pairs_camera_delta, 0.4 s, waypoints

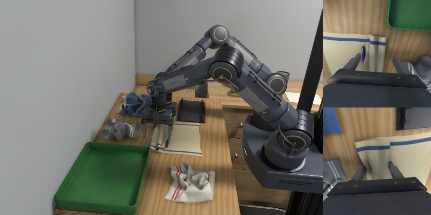R 8 87 1347, -2 89 45, 99 8 -11, 67. L -20 121 1230, -2 89 45, -99 -8 11, 95. Base. Camera 706, 2 -89 -46

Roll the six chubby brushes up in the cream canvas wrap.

R: position x=+0 y=+0 z=+0 | L: position x=-19 y=+0 z=+3 | base forward=+0 left=+0 turn_left=+0.0
